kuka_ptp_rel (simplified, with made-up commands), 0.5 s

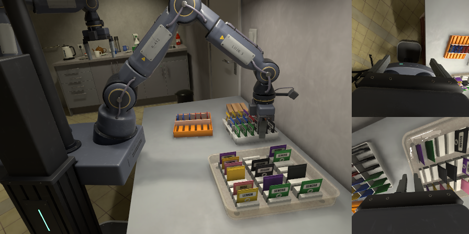R joints 74 26 -18 85 10 50 -4, 87 -678 103, 0 0 -100, -100 1 0, 18. L joints -42 23 1 83 -15 88 46, 377 -1 381, 0 0 -100, 0 -100 0, 110. Torso joints 565. Base. Camera -605 -508 500, 89 17 -41, 13 -99 -11

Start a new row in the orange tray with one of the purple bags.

R: PTP_REL {A1 7.21, A2 5.70, A3 2.66, A4 -11.97, A5 0.79, A6 6.24, A7 -14.75}
L: PTP_REL {A1 0.04, A2 -0.07, A3 -0.01, A4 0.06, A5 0.01, A6 -0.02, A7 -0.05}
